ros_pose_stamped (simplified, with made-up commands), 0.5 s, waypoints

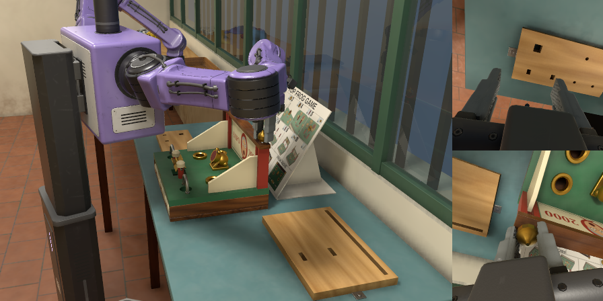R 370 -261 220, 0 0 -100, -25 97 0, 27. L 401 370 171, 0 0 -100, -20 -98 0, 69. Base. Camera -299 -1202 653, 47 80 -38, 86 -50 0
right_pose: {position: {x: 0.3695, y: -0.2609, z: 0.2196}, orientation: {x: 0.128, y: -0.992, z: -0.001, w: 0.000}}
right_gripper: {position: 0.0267}
left_pose: {position: {x: 0.4009, y: 0.3697, z: 0.1711}, orientation: {x: 0.995, y: -0.100, z: 0.001, w: 0.001}}
left_gripper: {position: 0.0690}
base: {forward: 0.0000, left: 0.0000, turn_left: 0.000}

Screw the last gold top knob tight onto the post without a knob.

right_pose: {position: {x: 0.3696, y: -0.2632, z: 0.2184}, orientation: {x: -0.368, y: -0.930, z: -0.001, w: -0.001}}
right_gripper: {position: 0.0244}
left_pose: {position: {x: 0.4010, y: 0.3696, z: 0.1709}, orientation: {x: 0.995, y: -0.100, z: 0.001, w: 0.001}}
base: {forward: -0.0001, left: 0.0000, turn_left: 0.000}
